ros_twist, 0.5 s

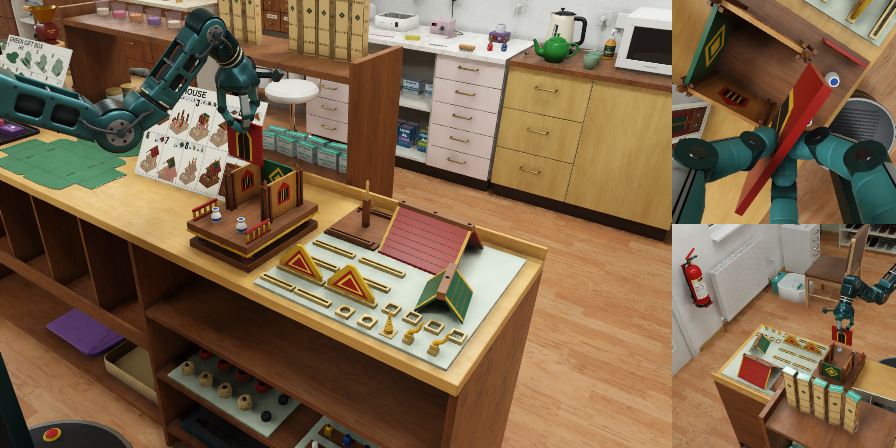R 482 416 1162, 2 4 -100, -41 -91 -5, 3, tips 0 -13 153, 7 4 150, -7 4 152. Base. Camera 937 -772 1627, -17 85 -50, 98 20 2

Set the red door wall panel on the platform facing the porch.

twist: {linear: {x: -0.003, y: 0.003, z: -0.032}, angular: {x: 0.00, y: -0.02, z: 0.02}}
gripper: {position: 0.000}
thumb: {thumb_x: 0.000, thumb_y: 0.000, thumb_z: 0.000}
index: {index_x: 0.000, index_y: 0.000, index_z: 0.000}
middle: {middle_x: 0.000, middle_y: 0.000, middle_z: 0.000}
cmd_vel: {linear: {x: 0.000, y: 0.000}, angular: {z: 0.000}}
